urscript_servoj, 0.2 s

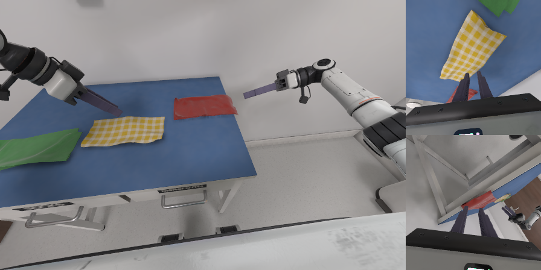R joints 65 43 -53 44 127 -84 -50, 612 -254 796, 17 88 -43, -72 41 55, 32. L joints 104 61 -95 102 102 -70 -11, 521 235 847, 28 -34 -90, 78 62 1, 23. Torso joints 186. Base. Head -7 52. Camera 145 -9 1148, 62 -7 -78, -12 -99 0
servoj([1.1289, 0.7449, -0.9174, 0.7696, 2.2248, -1.4704, -0.8654]) # right
rq_move(191) # right
servoj([1.8080, 1.0720, -1.6539, 1.7890, 1.7841, -1.2192, -0.1899]) # left
rq_move(209) # left
set_torso([0.186])
set_base([0.000, 0.000, 0.0000])
set_head([-0.1207, 0.9000])

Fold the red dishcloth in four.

servoj([1.1028, 0.7719, -0.9507, 0.7867, 2.3109, -1.4494, -0.7852]) # right
servoj([1.7962, 1.1031, -1.6348, 1.7600, 1.8480, -1.2694, -0.3746]) # left
rq_move(201) # left
set_head([-0.1186, 0.9005])
